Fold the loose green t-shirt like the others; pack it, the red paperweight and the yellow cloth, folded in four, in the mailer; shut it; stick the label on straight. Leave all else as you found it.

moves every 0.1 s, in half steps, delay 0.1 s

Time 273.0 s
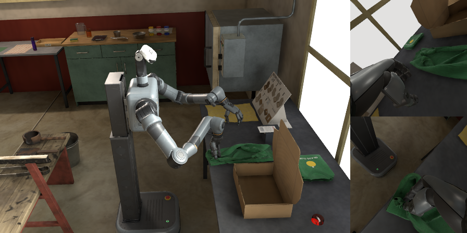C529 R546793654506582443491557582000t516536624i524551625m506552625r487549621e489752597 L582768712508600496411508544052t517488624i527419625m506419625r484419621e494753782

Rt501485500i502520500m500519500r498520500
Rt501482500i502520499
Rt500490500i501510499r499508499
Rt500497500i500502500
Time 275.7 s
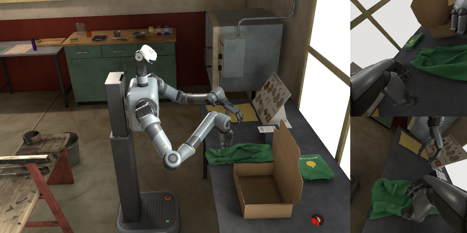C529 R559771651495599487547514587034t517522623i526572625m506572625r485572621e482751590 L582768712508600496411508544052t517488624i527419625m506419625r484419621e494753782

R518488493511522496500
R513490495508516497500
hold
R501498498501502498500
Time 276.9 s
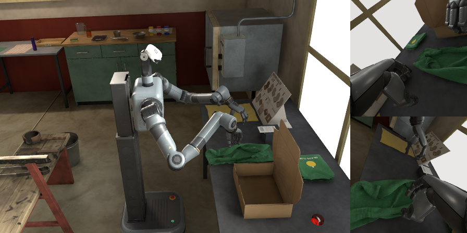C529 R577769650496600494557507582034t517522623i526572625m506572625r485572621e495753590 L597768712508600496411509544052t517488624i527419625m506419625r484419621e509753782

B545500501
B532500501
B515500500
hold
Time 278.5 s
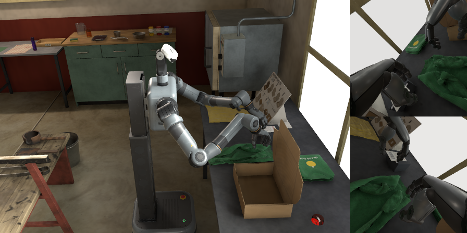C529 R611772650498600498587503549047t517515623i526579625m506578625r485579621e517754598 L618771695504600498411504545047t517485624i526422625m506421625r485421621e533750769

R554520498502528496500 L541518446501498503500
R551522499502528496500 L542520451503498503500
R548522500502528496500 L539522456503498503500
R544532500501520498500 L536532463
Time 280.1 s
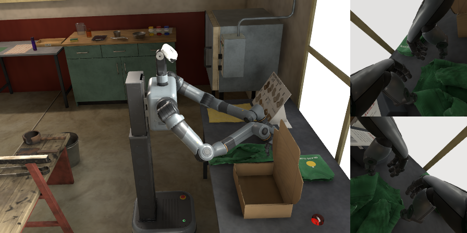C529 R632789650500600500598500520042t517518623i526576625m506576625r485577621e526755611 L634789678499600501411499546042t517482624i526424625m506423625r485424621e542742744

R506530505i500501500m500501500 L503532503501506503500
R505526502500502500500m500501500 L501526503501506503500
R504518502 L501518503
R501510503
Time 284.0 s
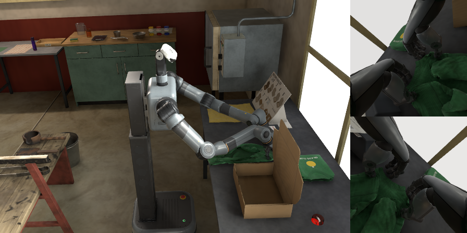C529 R633797652494600499598506517035t517521624i526575625m506570624r485571621e528755615 L634797678494600503413493550034t517478624i526425625m506431625r486432621e542740738

Rt500504500i499494500m500495500r500496500 Lt500496500i499507500m500505500r501506500
Rt500504500i499493499m500495500r500496500 Lt500496500m500505500r501506500
Rt500505500i499493499m500495500r500496500 Lt500495500i499508499m500505500r501506499
Rt500505500i499493500m500495500r500496500 Lt500495500i499509499m500505500r501506499
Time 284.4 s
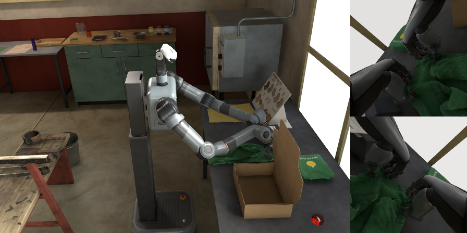C529 R633797652493600499598507517026t517525624i526570625m506563624r486566621e528755615 L634797678494600503414493550025t517475624i526429626m506437625r486439621e542740738

Rt500505500m500495500r500496500 Lt500495500m500505500r501506500
Rt500506500i500495500m500495500r500496500 Lt500494500i499506500m500505500
Rt500506499i499493499m500495500r500496500 Lt500494500i499505500m500505500r500505500
Rt500507499i499493499m500495500r500496500 Lt500493500i499506500m500506500r501506500
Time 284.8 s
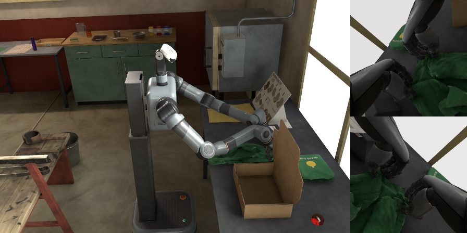C529 R632797652493600499598507517017t517528624i525565625m506557625r486561621e528755615 L634797679493600504414492550015t516471624i525437625m506443625r487446621e542740738

Rt500502500i499494500m500495500r500496500 Lt501492500i499506500m500506500r501506500
Ri500495500m500495500r500496500 Lt501497499i499506500m500506500
R503512497i499494500m500494500r500496500 Li499507500m500506500
R502514496i499493500r500496500 L504514502i499507499m500504499
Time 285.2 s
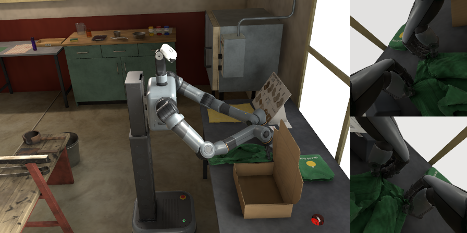C529 R632797652492600498598508517009t516529624i524558625m506552625r487556621e528755615 L634797679493600504414491550006t517469625i524444625m506449626r487452621e542740738

Ri499493499m500496499r500495500 Li499508499
Ri499492498r500495500 Lt501486496i499506497m500504497
R502512496t501514497i499493497m500496498r500495500 Lt503474491i499511494m500508496
Rt503526491i499488494m500493496 Lt504464484i499516491m500511494
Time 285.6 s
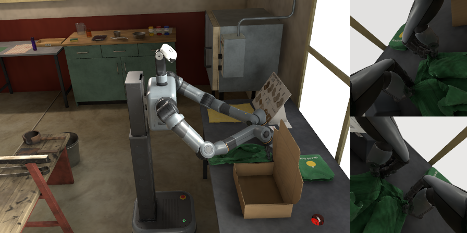C529 R632797652492600498598508517004t516529624i524551625m506548625r487550621e528755615 L634798679493600504414491550000t517468624i524452624m506452625r487452621e542740738

Rt505536484i499483491m500489494r500498500 Lt505464484
Rt505535484i499483491
Ri499483492
R503512497 Li499518491
Ri498482492
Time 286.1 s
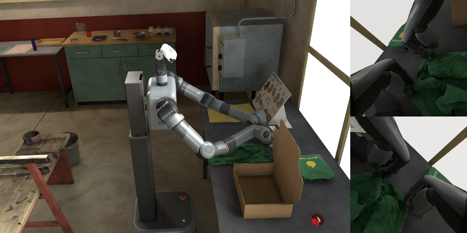C529 R632797652492600498598508517000t516533623i524550624m506548625r487548621e528755615 L634798679493600504414491550000t516464623i524450624m506452625r487452621e542740738

Rt505534484i498481491 Lt505467484
R502514496
Rt505535484
R502512496 L502514501
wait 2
L504512502
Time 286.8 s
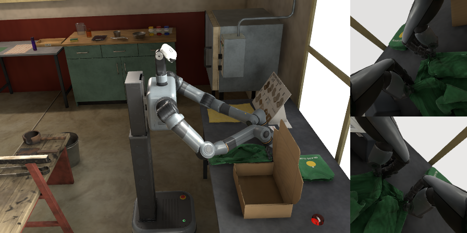C529 R632797652492600498598508517000t516533623i524549624m506548625r487548621e528755615 L634798679493600504414492550000t516464623i524450624m506452625r487452621e542740738

hold
R502514495
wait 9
R502508496500500500500 L502508501
R500502496 L499502502498500499500
R496494494501500498500 L497492503497500497500
R492484494500500496500 L492482503497500497500
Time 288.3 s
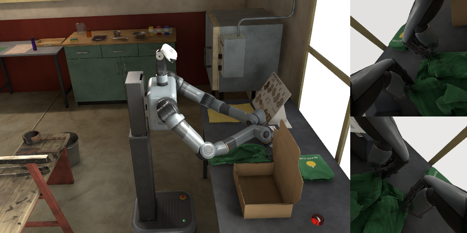C529 R632796652493600499598507517000t516533623i524549624m506548625r487548621e528756614 L634797679494600503414493550000t516463623i524450624m506452625r487452621e542742740

R489476495500500496500 L488476501497500497500
R488474497500500496500 L488476501497500497500
R487476499500500496500 L489476500497500497500
R487478499502500496500 L488478501497500497500
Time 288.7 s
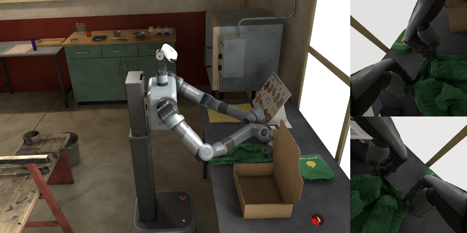C529 R630792651496600499598504517000t516533623i524549624m506548625r487548621e526756612 L632792679496600502414496550000t516463623i524450624m506452625r487452621e541743744

R487476499502500496500 L487476501497500497500
R487478499500500496500 L486476502499500497500
R490482498 L488482501499500497500
R494488499501500498500 L494488499499500497500
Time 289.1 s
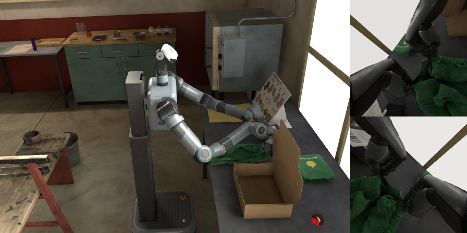C529 R627787651499600499598501517000t516533623i524549624m506548625r487548621e523757610 L629787679499600500413499550000t516463623i524450624m506452625r487452621e540746748

R498494499 L497494501
hold
hold
hold
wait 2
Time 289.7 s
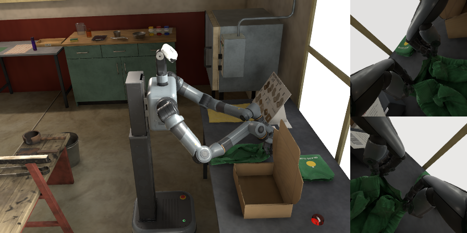C529 R627786651500600500598500517000t516533623i524549624m506548625r487548621e523757609 L629786679499600500413500550000t516463623i524450624m506452625r487452621e539746749

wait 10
R494492499 L494492499
R489482500499498497500 L487484499501500498500
R482472501500498496500 L480474500500498496500
R476466500500498496500 L476466500
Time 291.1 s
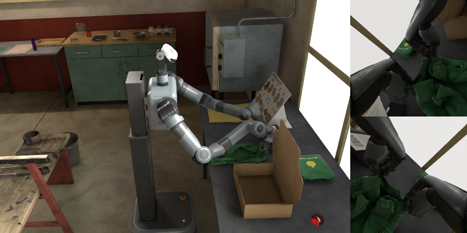C529 R626784651501600500598499518000t516533623i524549624m506548625r487548621e522758609 L627784679500600500413500550000t516463623i524450624m506452625r487452621e539747750

R476464500 L473462501500498496500
R477464498500498496500 L473464501
R477466498500498496500 L473466501500500496500
R474464499500498496500 L474464499500500496500
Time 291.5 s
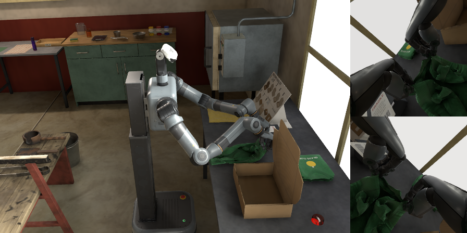C529 R620775651505600500598496519000t516534623i524549624m506548625r487548621e518758605 L621775679504600500413504549000t516463623i524450624m506452625r487452621e537749755

R471464500500498496500 L471466500500498496500
R469468501500498496500 L468468499501498494500
R467470501501498494500 L467470501501498494500
R467470501499498493500 L467470501501498494500
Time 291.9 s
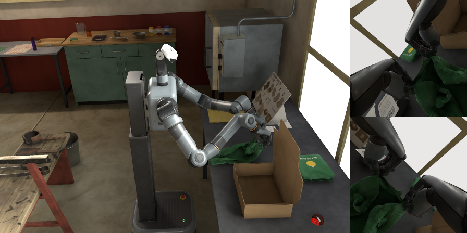C529 R615769651508600500598492520000t516534623i524549624m506548625r487548621e516759603 L615769679508600500412507548000t516463623i524450624m506452625r487452621e536750757

R473476501499498493500 L473476501500498496500e496502514
R480484500 L481484498500500496500
R491492500 L489492500
L496498498500500500500
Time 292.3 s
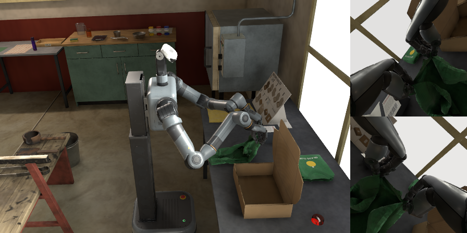C529 R609764651512599500597488521000t516534623i524549624m506548625r487548621e512760601 L610764679512599500412511547000t516463623i524450624m506452625r487452621e535751760

L502500501
R500500500
hold
B495500500
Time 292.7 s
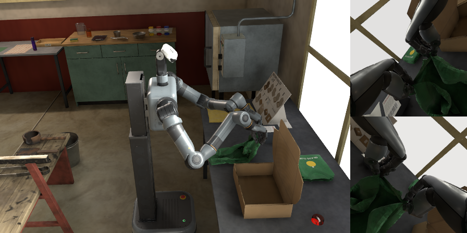C529 R610764651512599500597488521000t516534623i524549624m506548625r487548621e512760601 L610764679512599500412511547000t516463623i524450624m506452625r487452621e535751760

B483500500
B468500500
B455500500
B447500500
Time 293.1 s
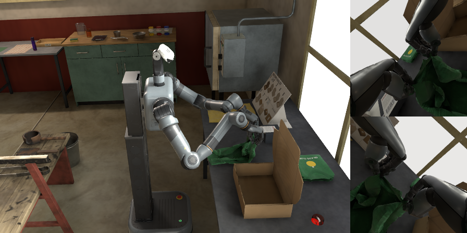C529 R601765651511599500597489521000t516534623i524549624m506548625r487548621e505760601 L602765679511599500412510547000t516463623i524450624m506452625r487452621e528751760

B444500501
B449500501
B457500501
R504504500500500500500 B471500500
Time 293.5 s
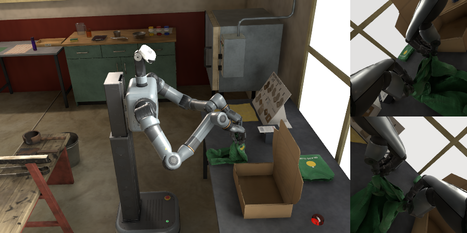C529 R575764650512599500597488522000t516534623i524549624m506548625r487548621e478760600 L576764679512599500412511547000t516463623i524450624m506452625r487452621e501751759

B487500500
hold
hold
hold
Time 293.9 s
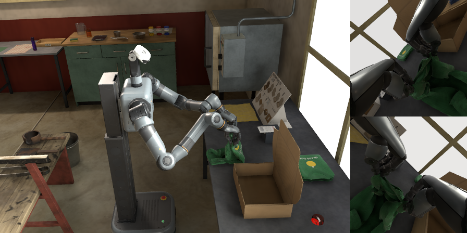C529 R572764650513599500597488522000t516534623i524549624m506548625r487548621e474760600 L573764679512599500412511547000t516463623i524450624m506452625r487452621e497751759

hold
hold
hold
hold
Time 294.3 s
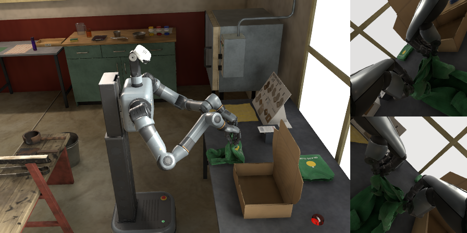C529 R572764650513599500597488522000t516534623i524549624m506548625r487548621e475760600 L573764679512599500412511547000t516463623i524450624m506452625r487452621e497751759

hold
hold
hold
hold
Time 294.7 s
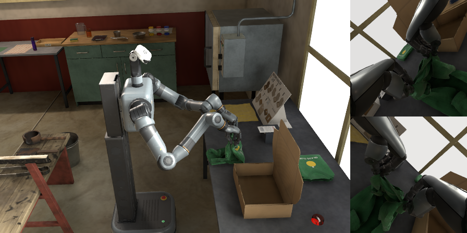C529 R572764650512599500597488522000t516534623i524549624m506548625r487548621e475760600 L573764679512599500412511547000t516463623i524450624m506452625r487452621e497751759

hold
R494504499499500497500 L494504499499500497500
R486506498501500494500 L485506500501500494500
R477510498500500491500 L474510499500500489500
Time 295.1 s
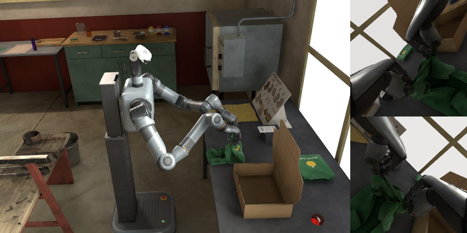C529 R572765650514599500597487522000t516534623i524549624m506548625r487548621e474760600 L573765679513599500412512547000t516463623i524450624m506452625r487452621e497752760

R470512498499500488500 L468514499499500487500
R469518497499500487500 L466518498499500487500
R469518497501500487500 L466518498499500487500
R470518498501500487500 L466518498501500487500
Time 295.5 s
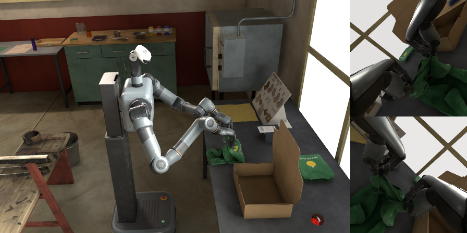C529 R565768650523597500595477521000t516534623i524549624m506548625r487548621e462764598 L565768679524597500414521547000t516463623i524450624m506452625r487452621e490758764

R470518498499500487500 L468518499501500487500
R470520498500500485500 L468520499499500487500
R470522498500500485500 L470522498499500487500
R473526497500500485500 L472522499500500485500
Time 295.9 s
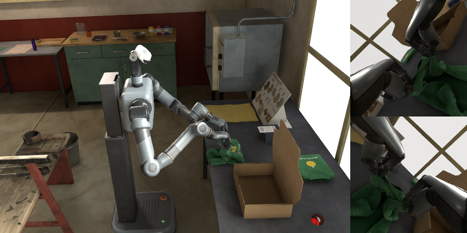C529 R559773649534594500592467521000t516534623i524549624m506548625r487548621e449767597 L559773678534594500417530546000t516462623i524450624m506452625r487452621e484762767

R475528498500500485500 L472524499500500485500
R475528498500500485500 L472526499498500484500
R473526497498500484500 L472526499498500484500
R474528495498502484500e437504514 L472528499500502485500
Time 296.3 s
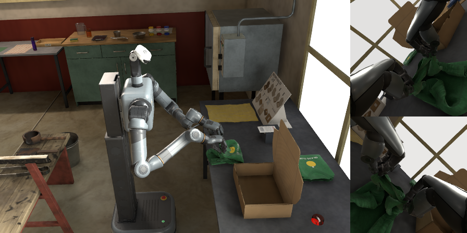C529 R555778648543590500588458521000t516534623i524549624m506548625r487548621e439769598 L554777678544590500420539546000t516462623i524450624m506452625r487452621e479765769

R476530496500502485500 L475528498500502485500
R479530497500500485500 L477528497500500485500
R479532497500500485500 L479528497499500487500
R479532497499500487500 L478528499499500487500e481508509
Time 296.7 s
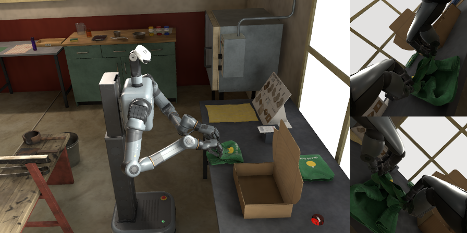C529 R550784648555584500582446521000t516534623i524550624m506548625r487548621e423770605 L549783677554584500426548547000t516462623i524450624m506452625r487452621e471769771

R482532496499500487500 L480528500499500487500e483506510
R486526498500500489500 L485522500500500489500
R489520500501500494500 L489516500501500494500
R495510498
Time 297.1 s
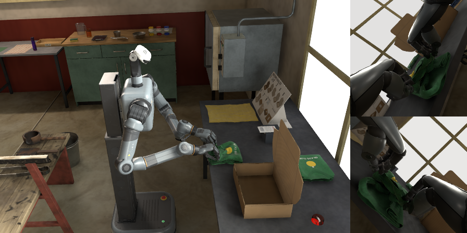C529 R546790648561579500578440521000t516534623i524550624m506548625r487548621e414771613 L546788677561579500430554547000t516462623i524450624m506452625r487452621e467770773

L498504499t505469485
hold
R500500500
hold
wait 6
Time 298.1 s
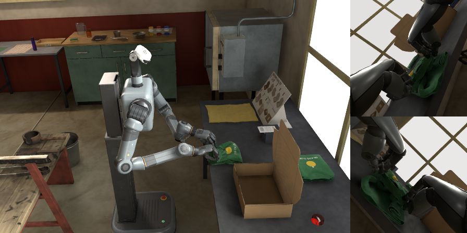C529 R546790648561579500577440521000t516534623i524550624m506548625r487548621e414771613 L545789677561579500430554547000t516462623i524450624m506452625r487452621e467770772

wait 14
R498502499499500497500 L500502500499500497500
R496506500 L497504501
R494510499 L496506500
R492510499 L494508499
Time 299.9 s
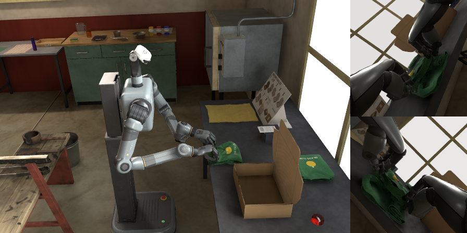C529 R546791648562579500577439521000t516534623i524550625m506548625r487548621e413772615 L545789677562579500430555547000t516462623i524450624m506452625r487452621e467770773

R492508499 L494508499
R494506499 L496506500
hold
hold
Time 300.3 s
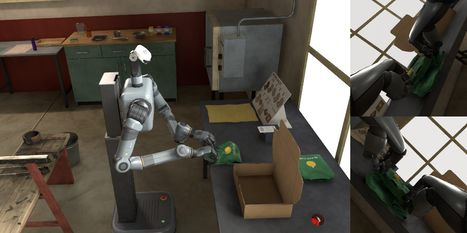C529 R544792647562579500577439521000t516534623i524550625m506548625r487548621e411771616 L544791677562579500431555547000t516462623i524450624m506452625r487452621e466770773

hold
Rt505532486i499482491m500490494 Lt505470486i499518491m500509494
Rt503521492i499493496m500499497r499507501 Lt503483493i499507496m500500497r499493500
Rt501501499i501510501m500515501r499516501 Lt502503499i501490500m500490498r499487501
Rt501490501i502517501m500518500r498519500 Lt501514501i502482500m500478502r498477502
Rt501487501i502518500m500515500r499514500 Lt501517501i502482500m500481500r499484500
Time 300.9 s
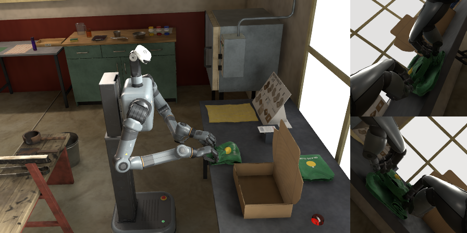C529 R544792647562579500577440521004t516536622i524555625m506557625r486558622e411771616 L544791677562579500431555547000t517461622i524445624m506445623r487443622e466770773

Rm500511499r499508499 Lt500513501m500488500
Rt500496500i500505499m500505499 Lt500505500i500496500m500497499r500498498
Ri500501500m500502500
Lt500500501
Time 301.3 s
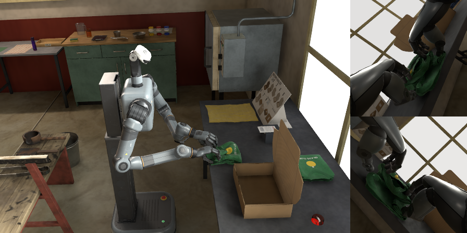C529 R544792647562579500577439521029t517524624i526570625m506570625r485570621e411771616 L544791677562579500431555547030t517477623i526430624m506430624r485430621e466770773

hold
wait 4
R494494499 L493494501
R487486499 L486486502
R481476498 L476476505
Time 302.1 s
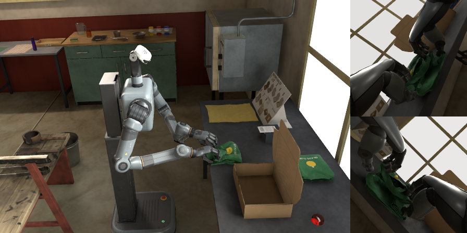C529 R544791647562579500577440521029t517524624i526570625m506570625r485570621e411771616 L543790677562579500431555547030t517476624i526430624m506430624r485430621e466770773

R479466497501498503500 L474470508499500502500
R488460492501498512500 L482464512500498511500
R499456488500500520500 L492460514499496522500
R506454487500500524500 L498460514498496525500
